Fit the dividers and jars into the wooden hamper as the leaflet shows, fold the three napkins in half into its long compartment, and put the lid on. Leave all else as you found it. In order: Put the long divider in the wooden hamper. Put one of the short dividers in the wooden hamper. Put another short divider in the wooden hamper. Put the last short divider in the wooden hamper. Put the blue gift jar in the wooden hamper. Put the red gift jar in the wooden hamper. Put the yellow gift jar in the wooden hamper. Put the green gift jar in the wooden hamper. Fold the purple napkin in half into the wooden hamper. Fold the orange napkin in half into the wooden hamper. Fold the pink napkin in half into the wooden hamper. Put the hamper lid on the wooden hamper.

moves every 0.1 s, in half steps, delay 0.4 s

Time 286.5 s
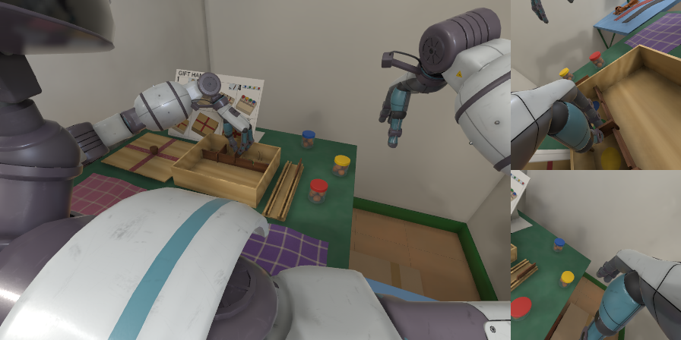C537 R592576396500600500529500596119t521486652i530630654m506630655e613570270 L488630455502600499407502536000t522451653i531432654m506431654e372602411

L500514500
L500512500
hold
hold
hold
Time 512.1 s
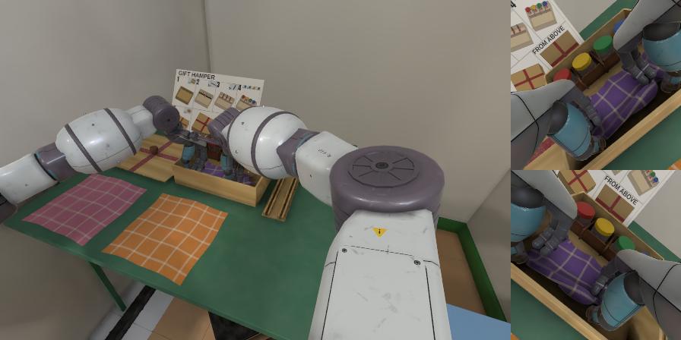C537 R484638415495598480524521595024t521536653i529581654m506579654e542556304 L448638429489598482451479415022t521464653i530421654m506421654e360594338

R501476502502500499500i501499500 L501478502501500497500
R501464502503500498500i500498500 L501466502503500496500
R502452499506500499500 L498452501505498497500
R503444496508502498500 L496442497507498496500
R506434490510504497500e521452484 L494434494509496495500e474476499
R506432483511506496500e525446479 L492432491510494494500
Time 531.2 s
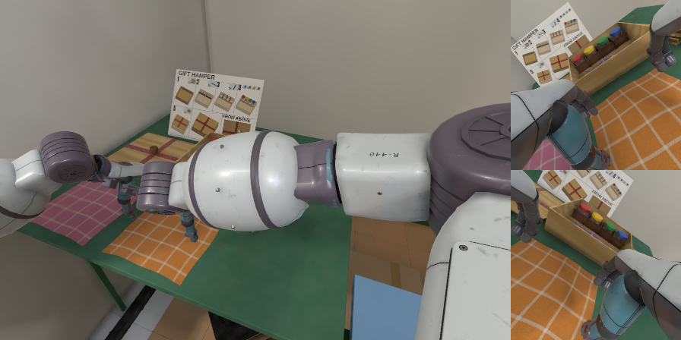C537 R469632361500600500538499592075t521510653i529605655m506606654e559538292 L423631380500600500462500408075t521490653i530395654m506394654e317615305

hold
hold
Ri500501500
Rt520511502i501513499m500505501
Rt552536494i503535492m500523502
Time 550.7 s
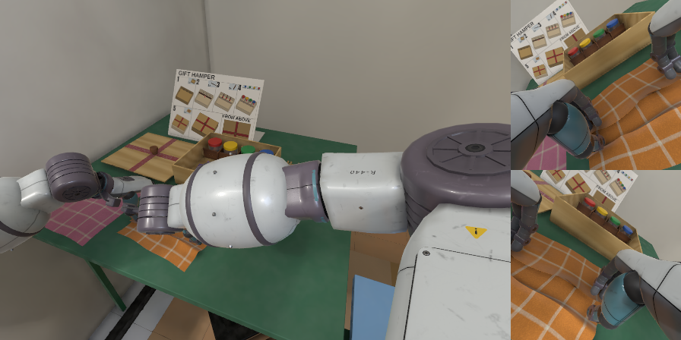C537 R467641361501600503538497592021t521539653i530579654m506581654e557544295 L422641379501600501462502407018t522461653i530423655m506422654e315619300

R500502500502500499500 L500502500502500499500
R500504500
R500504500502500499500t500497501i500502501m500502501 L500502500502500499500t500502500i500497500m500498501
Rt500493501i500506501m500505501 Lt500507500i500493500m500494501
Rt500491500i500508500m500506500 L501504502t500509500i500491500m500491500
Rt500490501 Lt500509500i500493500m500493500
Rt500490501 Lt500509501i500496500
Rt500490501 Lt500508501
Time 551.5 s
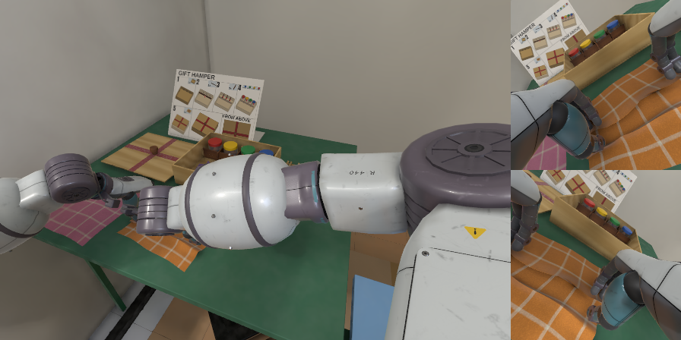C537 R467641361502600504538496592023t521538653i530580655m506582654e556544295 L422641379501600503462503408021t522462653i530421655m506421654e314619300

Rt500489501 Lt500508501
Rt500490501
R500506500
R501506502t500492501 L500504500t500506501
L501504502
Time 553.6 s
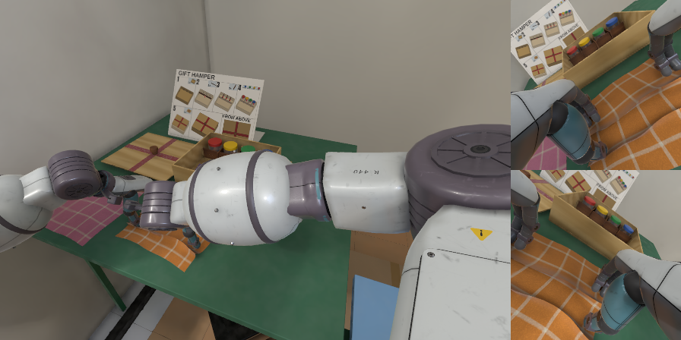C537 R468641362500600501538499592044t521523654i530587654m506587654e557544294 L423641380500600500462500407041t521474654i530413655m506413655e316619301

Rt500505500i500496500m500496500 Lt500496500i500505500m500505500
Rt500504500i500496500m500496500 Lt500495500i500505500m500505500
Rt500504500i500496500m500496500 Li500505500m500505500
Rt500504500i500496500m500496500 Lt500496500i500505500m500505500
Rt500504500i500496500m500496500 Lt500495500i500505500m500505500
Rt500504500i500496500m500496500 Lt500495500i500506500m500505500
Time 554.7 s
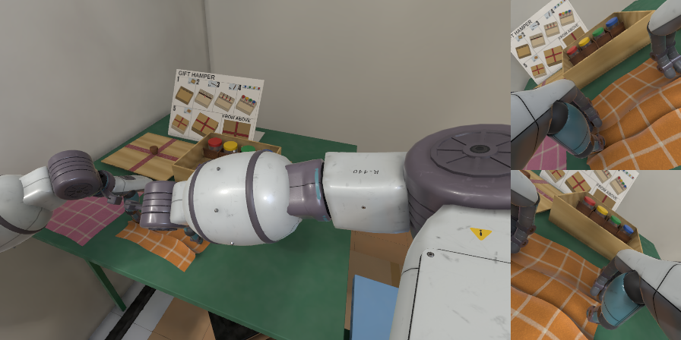C537 R468641362500600501538499592019t522537653i530577654m506576654e557544295 L423641379500600500462500407014t522460653i530426655m506426655e316619301

Rt500504500i500495500m500495500 Lt499494500i500506499m500506500
Rt499504500i500495500m500495500 L500500500t499493499m500506499
Rt499504500i500495500m500495500 Lt500490497i500508497
Rt500505500i500494500m500495500 Lt501480493i499514495m500507496
Rt500506500i500494499m500495500 Lt503470488i498520491m501510494
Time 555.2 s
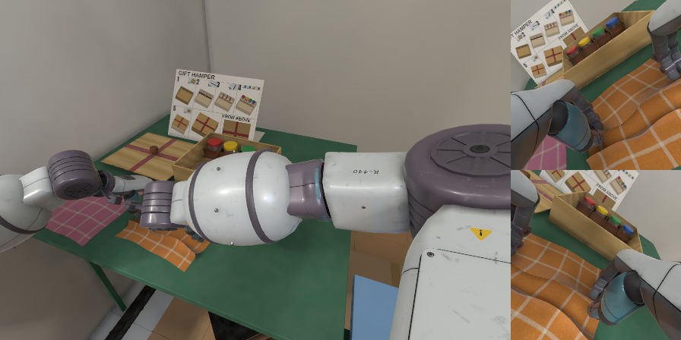C537 R468641362500600501538499592006t522544653i530570655m506570654e557544295 L423641380500600500462500407000t522454654i530434656m506434655e316619301

Rt500504499i500495499m500498500 Lt503468487i498522490
Rt501515495i500489496m500495497 Li496520491
Rt503525491i499482493m500491495 Li494517492
R500502500t504533487i498478490m501489494 Li497520491
Ri498479491
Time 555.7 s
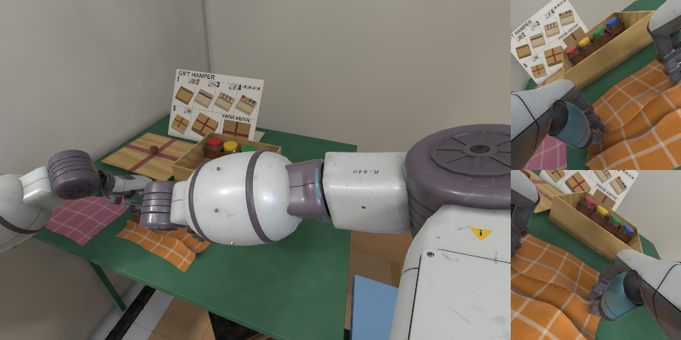C537 R468641362500600501538499592000t521546654i530566656m506564655e557544294 L423641380500600500462500407000t522453654i531436655m505439655e316619301

hold
hold
hold
L500500500
R500498500 L500498500
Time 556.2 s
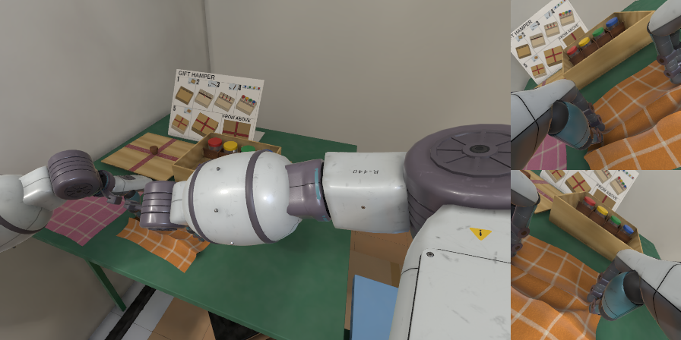C537 R468641362500600501538499592000t520548654i531562655m507563655e557544295 L423641380500600500462500407000t521452654i533437655m506439654e316619301

R500494500 L502494499
R500492500 L503492501
R498490501 L503490501
R498488501 L502488499
R498486501 L500486500
R500486500 L500484500
R500486500 L500486500
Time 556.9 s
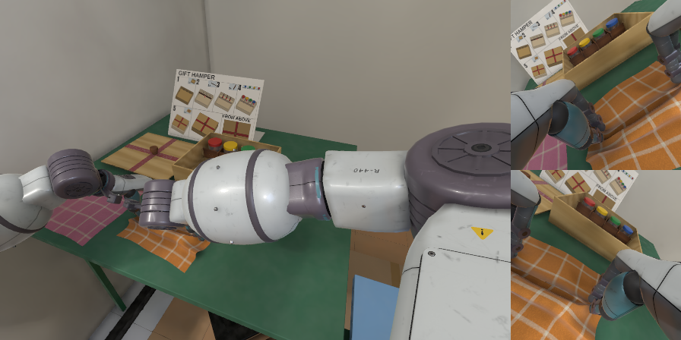C537 R468640362500600501538499592000t519547654i529562655m507563655e557544294 L423640379500600500462500407000t521451654i533437655m506439654e316619301

R500488500 L500488500
R500490500e499488498 L500490500
R500492500 L500492500
R500494500 L500494500
hold
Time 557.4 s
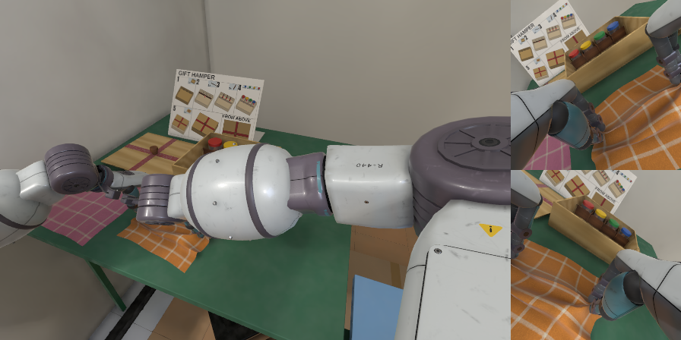C537 R468637362500600501538499592000t519547654i529562655m507563655e557542294 L423637379500600500462500407000t521451654i533437655m506439654e317618303

R500498500
hold
hold
hold
R500498500 L500498500
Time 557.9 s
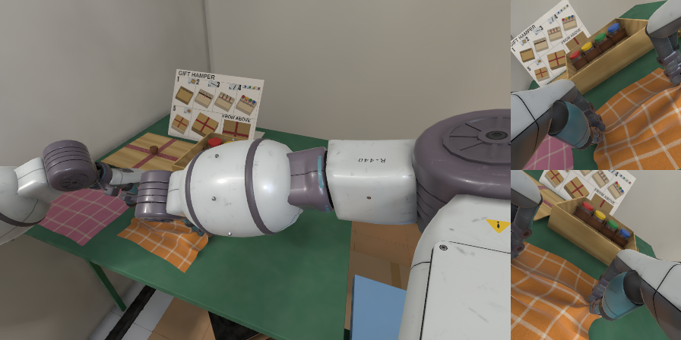C537 R468635362500600501538499592000t519547654i529562655m507563655e557540294 L423635379500600500462500407000t521451654i533437655m506439654e317617303

R500494500 L500494500
R500488500 L500488500
R500482500 L500482500
R500476500 L501474502
R501470502 L501470502
R501466502 L501464502
R501464502497500499500 L501462502
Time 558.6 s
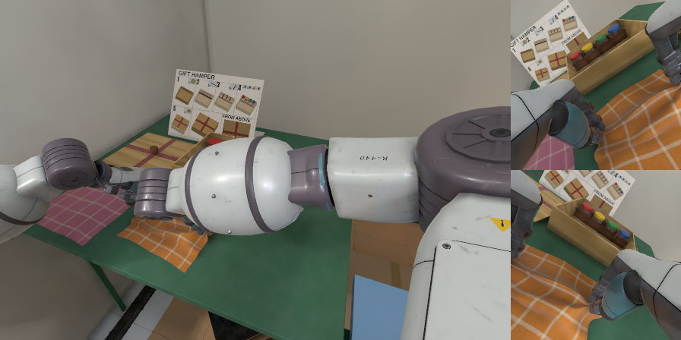C537 R468633362500600501538499592000t519547654i529562655m507563655e557539293 L423634379500600500462500407000t521451654i533437655m506439654e317617303

R500462500 L501460502
R499460503 L501462502e504482516
R498460501 L501462502
R500462500e500472491 L501460502
R500462500 L501460502
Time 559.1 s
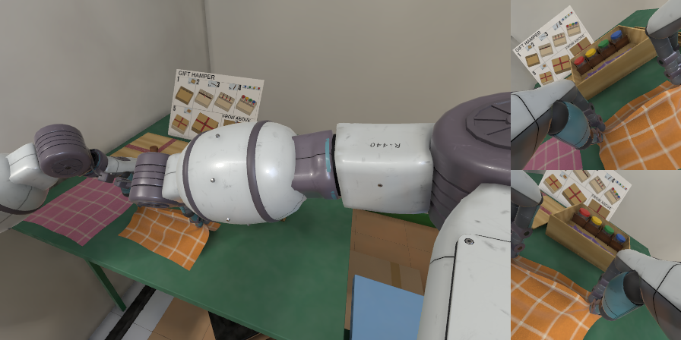C537 R468626362500600501538499592000t519547654i529562655m507563655e558535292 L423626380500600500462500407000t521451654i533437655m506439654e318614306

R501462502 L501460502
R499460503 L501460502
R499460503 L501462502
R500464500 L501464502
R501468502 L501468502
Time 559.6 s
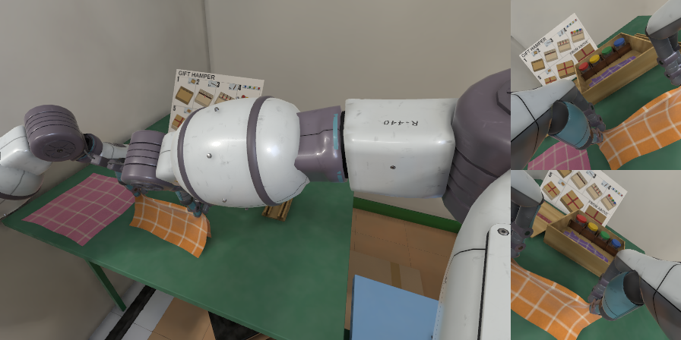C537 R468616362501600500538500592000t519547654i529562655m507563655e558529290 L423616380500600500462500407000t521451654i533437655m506439654e320611310

R501472502 L500474500
R501478502 L500478500
R500486500 L499484503
R500492500 L499490503
R500496500
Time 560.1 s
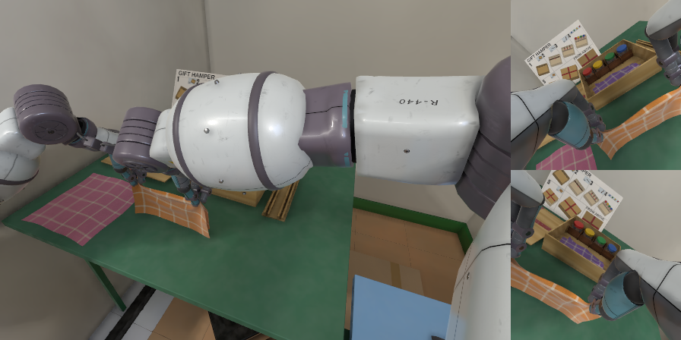C537 R468606363501600500538500592000t519547654i529562655m507563655e559525288 L424607380500600500462500407000t521451654i533437655m506439654e322608314

hold
hold
hold
hold
hold
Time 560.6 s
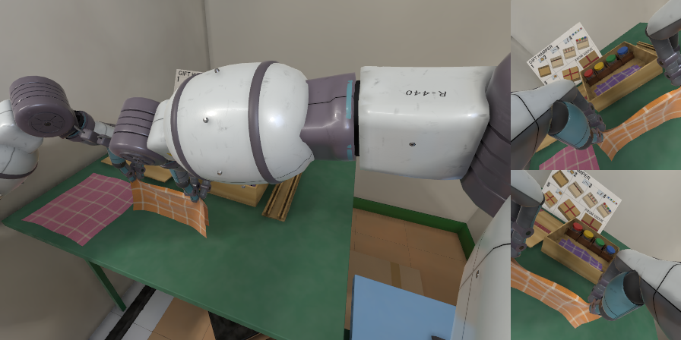C537 R468604363501600500538500592000t519547654i529562655m507563655e559523287 L424604381500600500462500407000t521451654i533437655m506439654e323606315

hold
hold
hold
hold
hold
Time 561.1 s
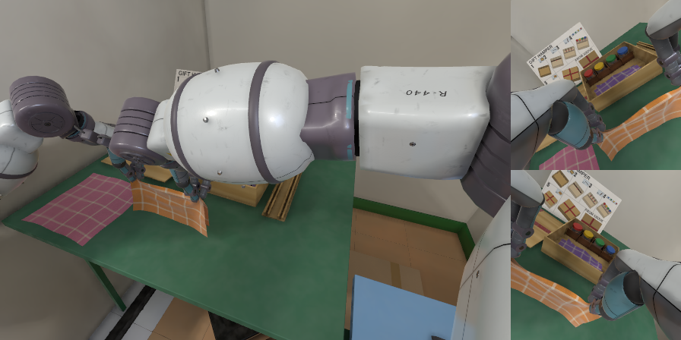C537 R468604363501600500538500592000t519547654i529562655m507563655e559523287 L424604381500600500462500407000t521451654i533437655m506439654e323606315

hold
R502496503 L501496502
R504492507 L504492507
R509482516 L510482513
R513474523 L514474520
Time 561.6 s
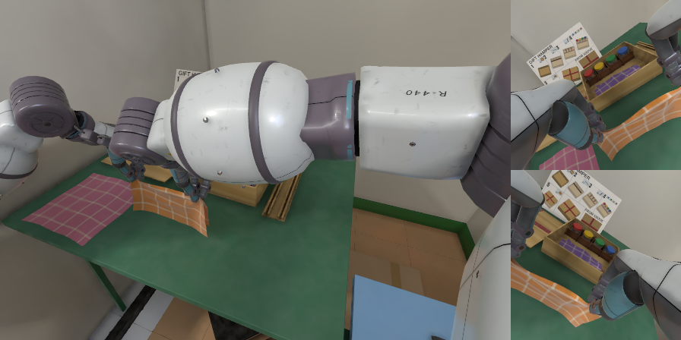C537 R468604363501600500538500592000t519547654i529562655m507563655e559523287 L424604381500600500462500407000t521451654i533437655m506439654e323606315

R519464530 L518464529
R522456536e503480489 L522458538
R526450545501500502500 L526452545
R529450551 L530450550
R532458557 L533456555503500501500
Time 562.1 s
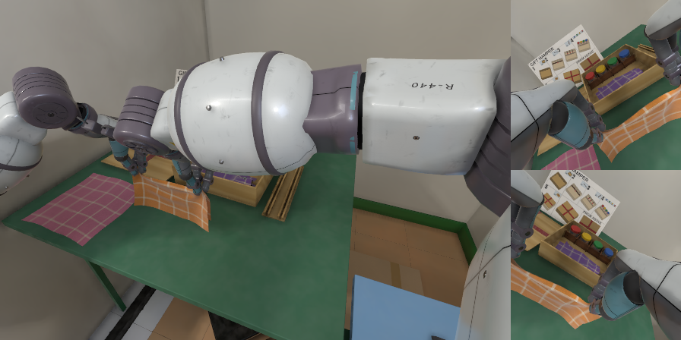C537 R469600366501600500538500592000t519547654i529562655m507563655e559522287 L425600384500600500462500407000t521451654i533437655m506439654e326605318

R536466560500498500500 L536464560
R538476563 L539476565
R540484567502500499500 L540484567502498499500e551476529
R539490570 L541490569
R538492568504500500500 L538492568
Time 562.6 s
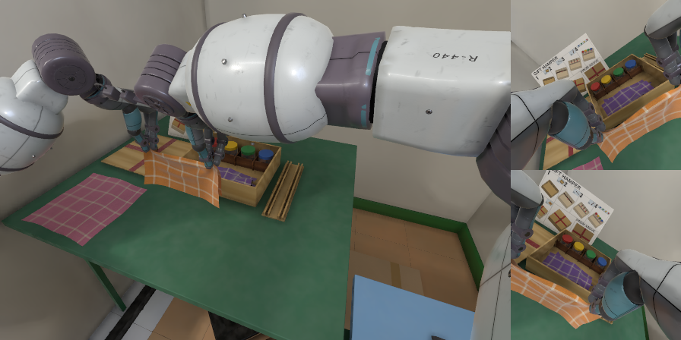C537 R476588378500600500538500593000t519547654i529562655m507563655e559519285 L432588396500600500462500407000t521451654i533437655m506439654e338600327

R540494567 L541494569503500498500
R541496569e486510515 L539496570
R539498570 L539498570506500499500
R537500569503500498500 L538500571
R537502569 L538502571
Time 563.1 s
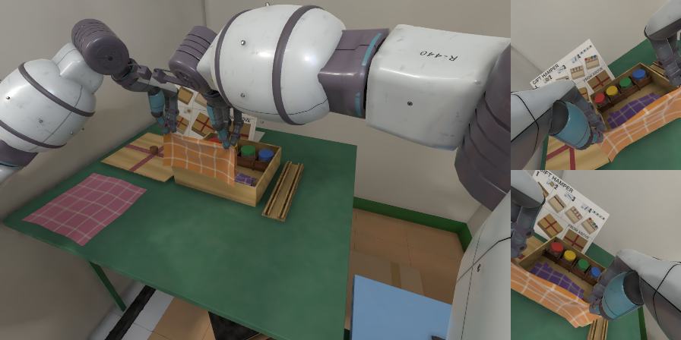C537 R485585394500600500537500593000t519547654i529562655m507563655e558522287 L441585411500600499463499407000t521451654i533437655m506439654e352594335

R538504571 L538504571503500498500
R538506571504500500500 L536506572
R536508572506500499500 L534506573506500499500
R533506571 L536506572e553470512
R535506570 L535506570506500499500
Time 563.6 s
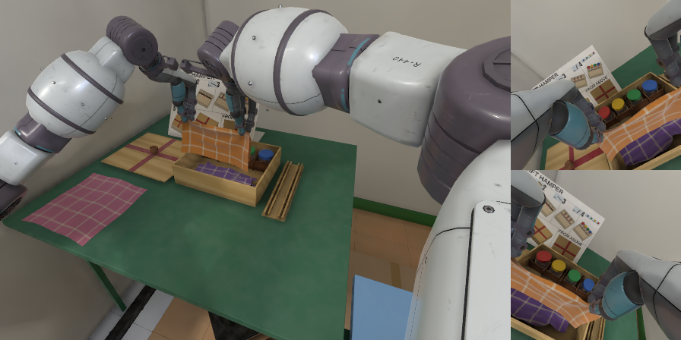C537 R495584413501600501537499593000t519547654i529562655m507563655e553525292 L451584431500600501463501407000t521451654i533437655m506439654e366589341

R533506571503500498500 L533506571
R533508571505500497500 L533510571505498497500
R529512568 L532512569
R529512564 L528512567506500499500
R523512556503500498500 L525512557
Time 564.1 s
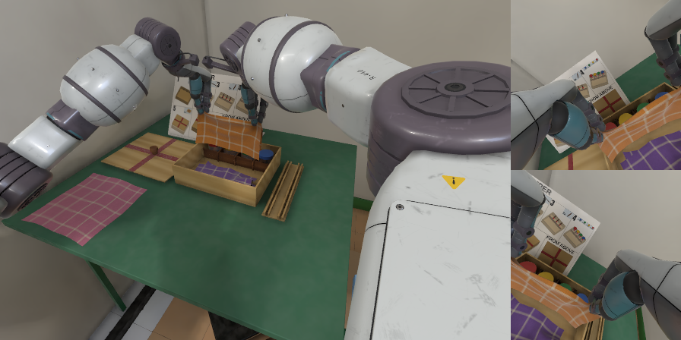C537 R503585429501600503537497593000t519547654i529562655m507563655e545532299 L459585447501600503462503407000t521451654i533437655m506439654e381582344

R519508549506500499500 L520512548
R513508539 L515508540503498498500
R511506531 L511506533
R507506521 L507504521
R505504513 L505504513504500500500
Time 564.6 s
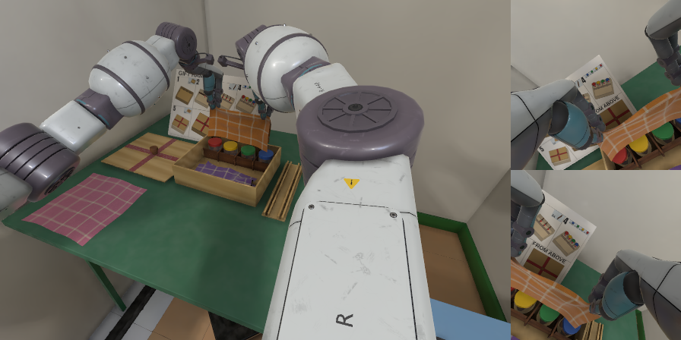C537 R511588447502600504537495593000t519547654i529562655m507563655e530540307 L467588465502600504462505408000t521451654i533437655m506439654e398572346

hold
hold
hold
hold
hold
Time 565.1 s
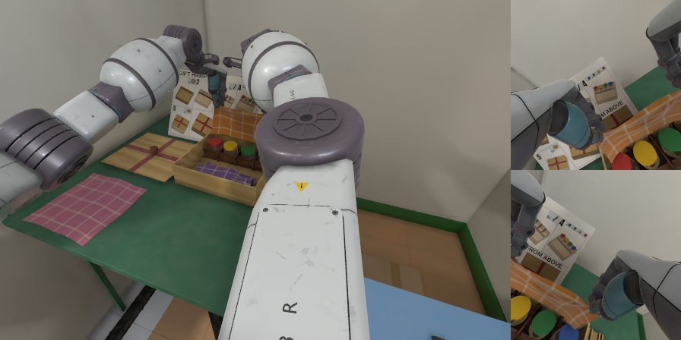C537 R513589453502600506537494593000t519547654i529562655m507563655e520545311 L469590471503600506463507407000t521451654i533437655m506439654e408565345

R499502498 L499504498
R498506497 L497506495498500501500
R495512491497500499500 L494514490
R494520485496500500500 L494518485497500502500
R490528478495500503500 L491530480495500503500
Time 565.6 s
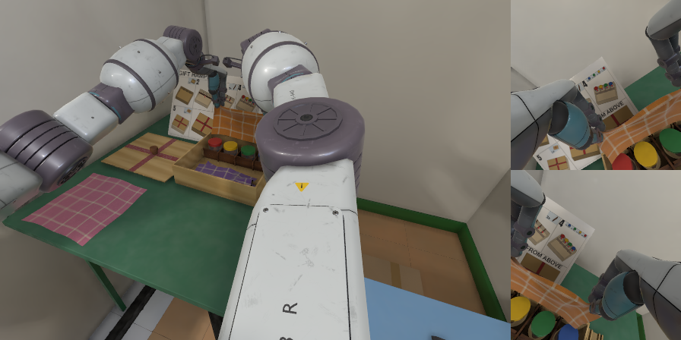C537 R513589453502600506537493593000t519547654i529562655m507563655e520545311 L469590471503600507463507407000t521451654i533437655m506439654e408565345

R490534474495500503500 L491534475494500501500
R491538473495500503500 L490538474494500501500
R490540474493500504500 L487540473492500502500
R489540476493500504500 L490540474492500502500
R489542476493500504500 L489542476492500502500e474526499
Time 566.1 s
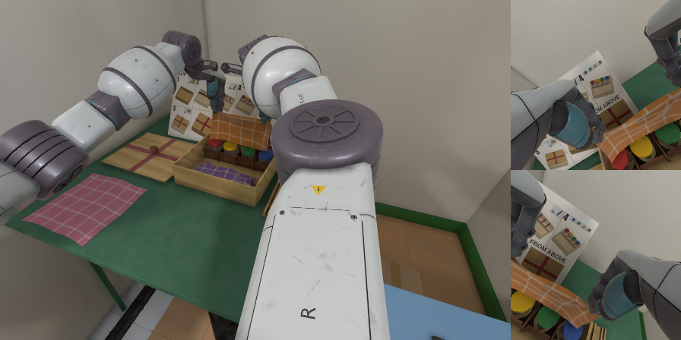C537 R512594449502600504537496593000t519547654i529562655m507563655e524545310 L468594467501600504463504407000t521451654i533437655m506439654e404570345

R490542478494500501500 L490542478495500503500
R490542478494500501500 L491540480495500503500
R489540476495500503500 L492540477494500501500
R492540474493500504500 L489542476492500502500
R492540474 L490540474
